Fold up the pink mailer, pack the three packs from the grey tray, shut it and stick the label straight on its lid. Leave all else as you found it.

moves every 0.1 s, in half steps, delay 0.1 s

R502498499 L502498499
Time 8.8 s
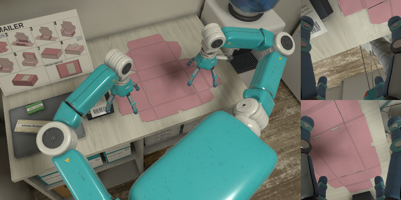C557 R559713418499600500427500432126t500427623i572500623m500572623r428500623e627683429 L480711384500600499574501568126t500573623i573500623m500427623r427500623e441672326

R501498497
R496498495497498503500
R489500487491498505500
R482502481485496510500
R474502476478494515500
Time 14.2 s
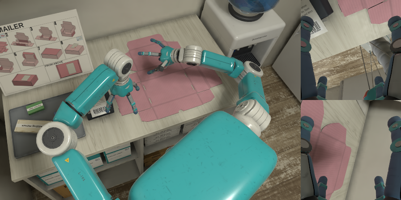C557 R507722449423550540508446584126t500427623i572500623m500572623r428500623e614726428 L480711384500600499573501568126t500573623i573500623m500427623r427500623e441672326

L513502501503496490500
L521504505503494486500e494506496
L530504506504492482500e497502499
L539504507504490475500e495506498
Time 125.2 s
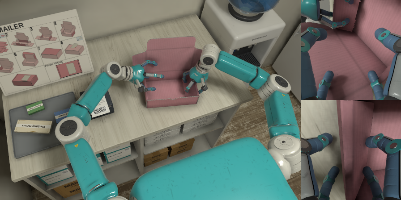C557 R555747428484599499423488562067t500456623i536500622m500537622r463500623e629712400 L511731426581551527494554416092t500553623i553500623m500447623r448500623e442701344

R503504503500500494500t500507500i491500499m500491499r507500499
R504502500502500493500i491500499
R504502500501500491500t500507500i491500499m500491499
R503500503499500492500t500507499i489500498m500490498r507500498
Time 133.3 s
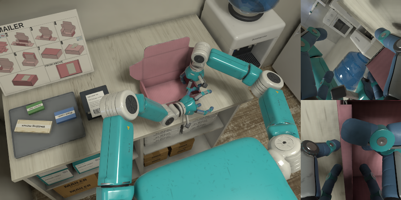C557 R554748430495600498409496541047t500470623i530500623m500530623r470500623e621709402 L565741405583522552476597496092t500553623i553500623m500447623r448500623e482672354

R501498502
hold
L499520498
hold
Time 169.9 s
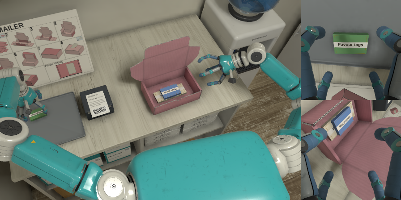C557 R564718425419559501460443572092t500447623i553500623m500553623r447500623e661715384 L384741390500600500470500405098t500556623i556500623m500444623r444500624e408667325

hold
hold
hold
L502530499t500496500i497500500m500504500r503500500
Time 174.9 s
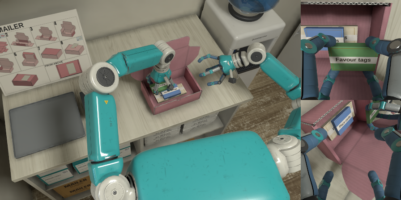C557 R564718425419559501460443572092t500447623i553500623m500553623r447500623e661714384 L522732417500600499463499407061t500537623i538500623m500463623r462500623e473658368

L563502525502502499500
hold
hold
L499496498
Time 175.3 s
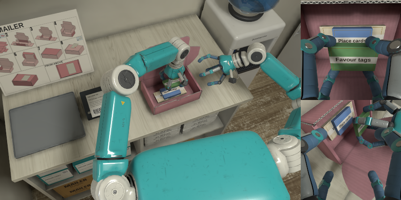C557 R564718425419559501460443572092t500447623i553500623m500553623r447500623e661714384 L530733421500600500463500407061t500537623i538500623m500463623r462500623e481662370

L502500499
L499520503
L496540506
L500552504
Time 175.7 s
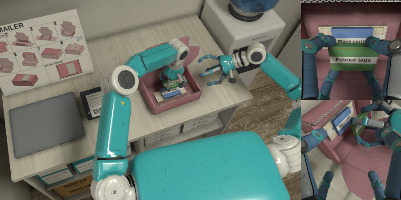C557 R564718425419559501460443572092t500447623i553500623m500553623r447500623e661714384 L530738422500600500462500407061t500537623i538500623m500463623r462500623e481665371

L501550502
L499538498
L499524498
L501512497
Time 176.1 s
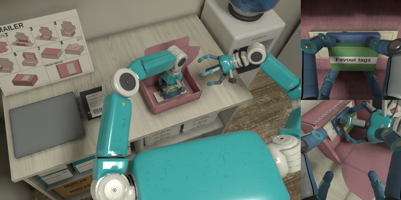C557 R564718425419559501460443572092t500447623i553500623m500553623r447500623e661714384 L530747422500600500462500407061t500537623i538500623m500463623r462500623e482671372

hold
hold
Lt500491498i485500496m501515496r514500497
Lt500497499i495500499m500505499r505500499
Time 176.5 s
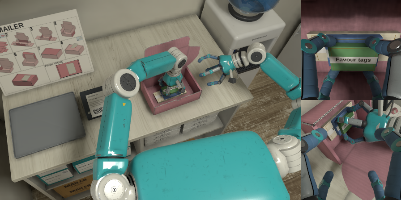C557 R564718425419559501460443572092t500447623i553500623m500553623r447500623e661714384 L530748422500600500462500407061t500537623i538500623m500463623r462500623e482671372

Lt500501500i501500500m500499500r499500500
Lt500502500i502500500m500498500r498500500
Lt500503500i503500500m500497500r497500500
Lt500504500i504500500m500496500r496500500
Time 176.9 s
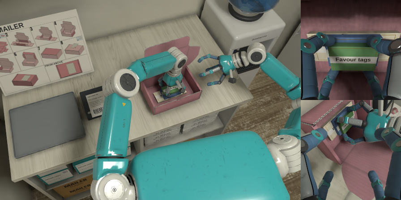C557 R564718425419559501460443572092t500447623i553500623m500553623r447500623e661714384 L530748422500600500462500407066t500540623i540500623m500460623r460500623e482671372

Lt500513500i512500500m500487500r488500500
L499498498i512500500m500487500r488500500
Lm500490500r491500500e506496500
Lt500503500i504500500m500496500
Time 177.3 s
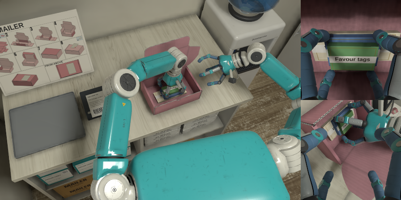C557 R564718425419559501460443572092t500447623i553500623m500553623r447500623e661715384 L530748422500600500462500407090t500552623i552500623m500448623r448500623e482671372

hold
hold
hold
hold
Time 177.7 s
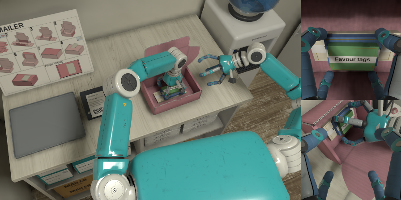C557 R564718425419559501460443572092t500447623i553500623m500553623r447500623e661715384 L530748422500600500462500407092t500553623i553500623m500447623r447500623e482671372

hold
hold
L499492498
L499462498
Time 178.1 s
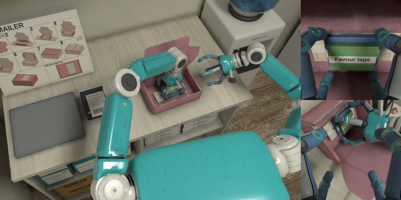C557 R564718425419559501460443572092t500447623i553500623m500553623r447500623e661715384 L530747422500600500462500407092t500553623i553500623m500447623r447500623e482670372

L499430496
L484420480
R497500497501500504500 L465428464e451434478
R478512491501500521500 L446438454504498492500
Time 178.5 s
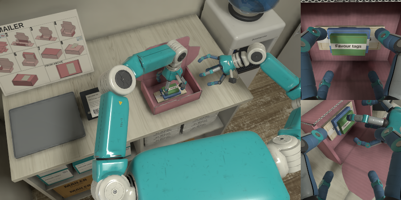C557 R564718425418558501460442571092t500447623i553500623m500553623r447500623e661715384 L526733418500600500463501407092t500553623i553500623m500447623r447500623e476660369

R460524485504500539500 L437448451510496481500
R451530484506502549500 L434462461518494463500
R452528486505502547500 L438474472525492448500e346488438
R469528492502502529500 L438480478529490440500e349510427
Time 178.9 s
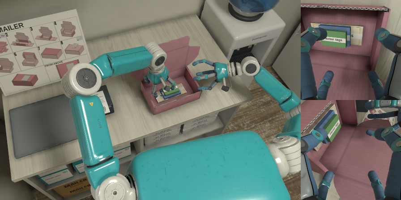C557 R554724422404529503481431570092t500447623i553500623m500553623r447500623e657734377 L513725410525596514470522407092t500553623i553500623m500447623r447500623e447651358

R487526499 L438480478531490439500e356530417
R494526500501500502500 L437480481531490439500e366548411
R494524500 L439480485531490441500
R497518499 L443484489531492452500
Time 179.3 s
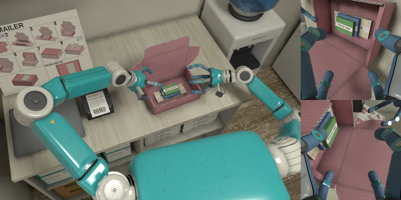C557 R552728423403524504485429569092t500448623i553500623m500553623r450500623e655739374 L501720407561569538495552415092t500553623i553500623m500447623r447500623e418660339

Rr496500500 L447486494528492462500
Rr495500500 L451488499527494464500
Rt500498501r494500500 L456490502525494469500
Rr493500500 L458492501522494473500
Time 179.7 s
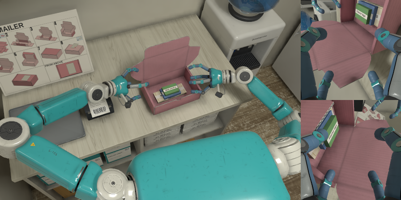C557 R552729423403524505485428568091t500449623i553500623m500553623r451500623e655739374 L490717406574541553515567427092t500553623i553500623m500447623r447500623e405678325

Rt500497500r492500500 L464490501521496475500
L463492505519496476500
Rr491500499 L457494540513496484500
Rr490500499 L449498581
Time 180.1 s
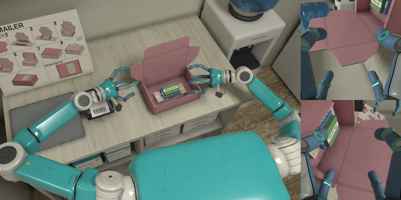C557 R552729423403525505485428568091t500448623i553500623m500553623r451500624e655739374 L482715410577522560528573437092t500553623i553500623m500447623r447500623e402698318

Rr489500499 L455498607501500497500
Rt500496500 L462498608e534530573
Rt500496499r488500498 L477498575e526512552
Rr487500498 L492498529e511506519
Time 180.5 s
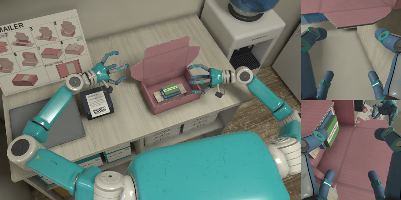C557 R552729423403524504485428568091t500448623i553500623m500553623r451500624e655739374 L474715430578521560529573438092t500553623i553500623m500447623r447500623e408705330

Rt500496499 Le501498502
Rr486500498
Rr486500498
Rt500495500r485500498
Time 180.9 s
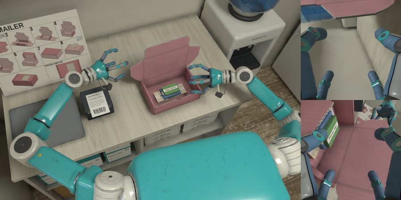C557 R552728423403524504485428568092t500448623i553500623m500553623r450500624e655739374 L474715431577521560529573438092t500553623i553500623m500447623r447500623e408705331

hold
Rr484500497 L501500502
Rr484500497 L499500503
Rr483500497
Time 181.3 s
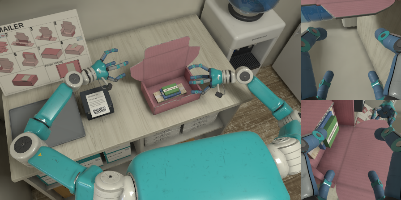C557 R552728423403524504485428568092t500447623i553500623m500553623r450500624e655739374 L474715431577521560529573438092t500553623i553500623m500447623r447500623e408705331

hold
hold
Rr482500497 L526500512
R497516499t500496499r482500496 L551498517500498500500
